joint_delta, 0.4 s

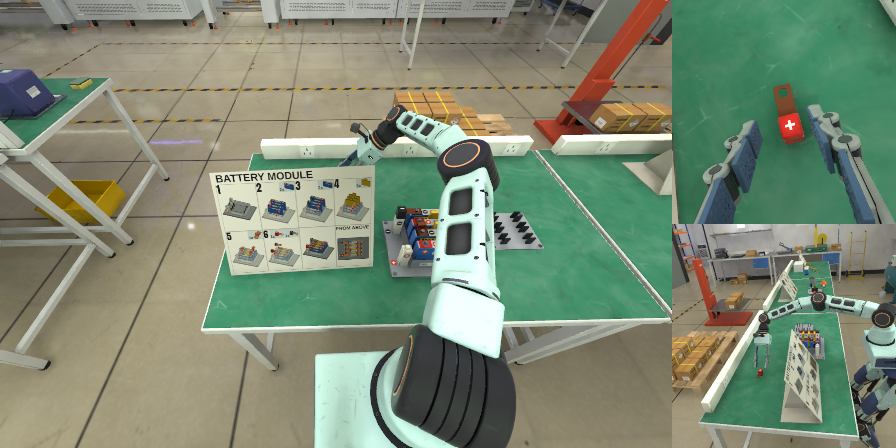R joints 26 81 55 46 -16 66 90, 716 89 868, 5 64 -77, 100 -7 1, 50. Torso joints 360. Base. Camera -5 132 1490, 62 -3 -78, -4 -100 0

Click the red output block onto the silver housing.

R480529492472501492488500 B500500500
